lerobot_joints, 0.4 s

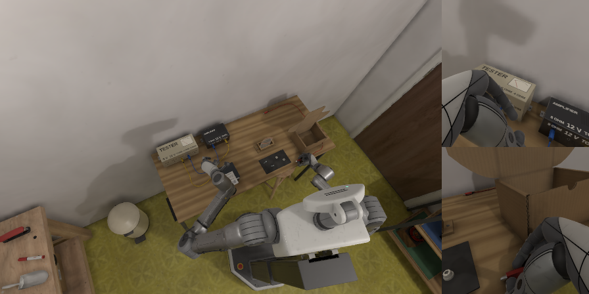R joints -10 30 -25 105 4 -33 77, 514 -262 4, 28 56 -78, 90 -44 0, 6, tips 17 34 122, 19 65 124, 7 47 80, -11 43 71. L joints -4 45 -28 132 -12 -76 123, 523 331 201, 59 -34 -73, -49 -87 1, 7, tips 17 -33 122, 18 -68 124, 7 -46 80, -11 -43 71. Torso joints 894. Base. Camera -22 416 1521, 42 -10 -90, -16 -99 4
{"right_j1.pos": -10.1, "right_j2.pos": 30.0, "right_j3.pos": -25.2, "right_j4.pos": 104.7, "right_j5.pos": 3.8, "right_j6.pos": -32.6, "right_j7.pos": 77.3, "right_grip.pos": 6, "right_thumb_x.pos": 16.9, "right_thumb_y.pos": 33.6, "right_thumb_z.pos": 122.3, "right_index_x.pos": 18.6, "right_index_y.pos": 64.5, "right_index_z.pos": 124.1, "right_middle_x.pos": 6.6, "right_middle_y.pos": 46.7, "right_middle_z.pos": 80.2, "right_ring_x.pos": -10.6, "right_ring_y.pos": 43.4, "right_ring_z.pos": 70.9, "left_j1.pos": -4.3, "left_j2.pos": 45.0, "left_j3.pos": -28.5, "left_j4.pos": 131.9, "left_j5.pos": -12.1, "left_j6.pos": -75.8, "left_j7.pos": 123.4, "left_grip.pos": 7, "left_thumb_x.pos": 16.9, "left_thumb_y.pos": -33.5, "left_thumb_z.pos": 122.3, "left_index_x.pos": 18.3, "left_index_y.pos": -67.7, "left_index_z.pos": 124.1, "left_middle_x.pos": 7.0, "left_middle_y.pos": -46.5, "left_middle_z.pos": 80.0, "left_ring_x.pos": -11.0, "left_ring_y.pos": -43.2, "left_ring_z.pos": 70.9, "t1.pos": 894.4, "forward.pos": 0.0, "left.pos": 0.0, "turn_left.pos": 0.0}

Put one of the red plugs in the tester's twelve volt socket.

{"right_j1.pos": -10.1, "right_j2.pos": 29.9, "right_j3.pos": -25.2, "right_j4.pos": 104.5, "right_j5.pos": 3.7, "right_j6.pos": -32.4, "right_j7.pos": 77.2, "right_grip.pos": 0, "right_thumb_x.pos": 19.1, "right_thumb_y.pos": 57.5, "right_thumb_z.pos": 113.0, "right_index_x.pos": 22.9, "right_index_y.pos": 41.2, "right_index_z.pos": 110.9, "right_middle_x.pos": 6.6, "right_middle_y.pos": 46.7, "right_middle_z.pos": 74.5, "right_ring_x.pos": -10.6, "right_ring_y.pos": 43.4, "right_ring_z.pos": 66.0, "left_j1.pos": -4.3, "left_j2.pos": 45.0, "left_j3.pos": -28.5, "left_j4.pos": 131.9, "left_j5.pos": -12.1, "left_j6.pos": -75.8, "left_j7.pos": 123.4, "left_grip.pos": 7, "left_thumb_x.pos": 16.6, "left_thumb_y.pos": -32.8, "left_thumb_z.pos": 122.1, "left_index_x.pos": 18.2, "left_index_y.pos": -67.4, "left_index_z.pos": 124.0, "left_middle_x.pos": 7.0, "left_middle_y.pos": -46.6, "left_middle_z.pos": 79.8, "left_ring_x.pos": -11.0, "left_ring_y.pos": -43.2, "left_ring_z.pos": 70.9, "t1.pos": 894.2, "forward.pos": 0.0, "left.pos": 0.0, "turn_left.pos": 0.0}
